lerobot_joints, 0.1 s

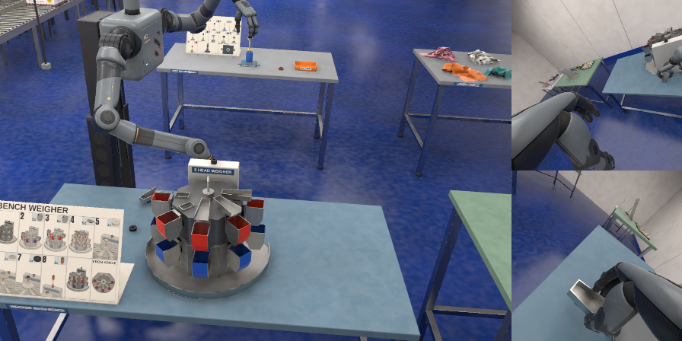R joints 2 45 -34 94 15 -39 39, 525 -306 813, 0 0 -100, 100 6 0, 33, tips 17 21 123, 26 70 125, 6 70 124, -13 40 60. L joints 22 72 16 131 90 -94 17, 469 280 1313, 1 1 -100, -86 51 0, 69, tips 17 -4 124, 27 -89 125, 6 -89 125, -13 -40 67. Torso joints 792. Base. Camera 924 -1870 1865, -15 85 -51, 98 20 5
{"right_j1.pos": 1.5, "right_j2.pos": 44.8, "right_j3.pos": -34.1, "right_j4.pos": 93.5, "right_j5.pos": 15.5, "right_j6.pos": -39.0, "right_j7.pos": 39.0, "right_grip.pos": 34, "right_thumb_x.pos": 16.8, "right_thumb_y.pos": 20.7, "right_thumb_z.pos": 123.5, "right_index_x.pos": 25.6, "right_index_y.pos": 69.9, "right_index_z.pos": 124.8, "right_middle_x.pos": 5.6, "right_middle_y.pos": 70.0, "right_middle_z.pos": 124.5, "right_ring_x.pos": -13.2, "right_ring_y.pos": 40.3, "right_ring_z.pos": 60.3, "left_j1.pos": 21.8, "left_j2.pos": 72.4, "left_j3.pos": 16.4, "left_j4.pos": 130.6, "left_j5.pos": 90.0, "left_j6.pos": -93.7, "left_j7.pos": 16.9, "left_grip.pos": 72, "left_thumb_x.pos": 17.0, "left_thumb_y.pos": -3.6, "left_thumb_z.pos": 123.7, "left_index_x.pos": 27.4, "left_index_y.pos": -89.2, "left_index_z.pos": 124.9, "left_middle_x.pos": 5.6, "left_middle_y.pos": -89.2, "left_middle_z.pos": 124.6, "left_ring_x.pos": -13.1, "left_ring_y.pos": -40.5, "left_ring_z.pos": 66.7, "t1.pos": 791.8, "forward.pos": 0.0, "left.pos": 0.0, "turn_left.pos": 0.0}

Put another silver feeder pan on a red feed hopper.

{"right_j1.pos": 0.2, "right_j2.pos": 48.5, "right_j3.pos": -31.7, "right_j4.pos": 104.3, "right_j5.pos": 15.6, "right_j6.pos": -48.1, "right_j7.pos": 43.8, "right_grip.pos": 19, "right_thumb_x.pos": 18.5, "right_thumb_y.pos": 35.9, "right_thumb_z.pos": 120.2, "right_index_x.pos": 24.6, "right_index_y.pos": 62.2, "right_index_z.pos": 123.0, "right_middle_x.pos": 5.6, "right_middle_y.pos": 62.3, "right_middle_z.pos": 121.8, "right_ring_x.pos": -13.2, "right_ring_y.pos": 40.3, "right_ring_z.pos": 58.6, "left_j1.pos": 21.9, "left_j2.pos": 72.4, "left_j3.pos": 16.4, "left_j4.pos": 130.6, "left_j5.pos": 90.0, "left_j6.pos": -93.7, "left_j7.pos": 16.9, "left_grip.pos": 72, "left_thumb_x.pos": 17.1, "left_thumb_y.pos": -3.7, "left_thumb_z.pos": 123.6, "left_index_x.pos": 27.6, "left_index_y.pos": -88.9, "left_index_z.pos": 124.8, "left_middle_x.pos": 5.6, "left_middle_y.pos": -88.9, "left_middle_z.pos": 124.6, "left_ring_x.pos": -13.2, "left_ring_y.pos": -40.4, "left_ring_z.pos": 66.8, "t1.pos": 791.6, "forward.pos": 0.0, "left.pos": 0.0, "turn_left.pos": 0.0}
